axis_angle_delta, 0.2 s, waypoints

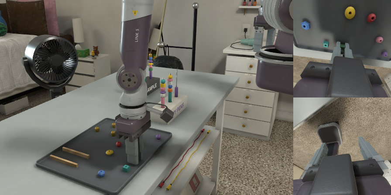R 314 -269 997, 0 0 -100, 0 -100 0, 94. L 320 411 799, -1 -1 -100, 31 -95 0, 13. Base. Camera -163 826 1206, 68 -65 -35, -69 -72 -1

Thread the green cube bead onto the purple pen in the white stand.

right position: 0.0 0.0 0.0
left position: 0.3 -0.6 2.3; gripper: 1.0
base: 0.0 0.0 0.0
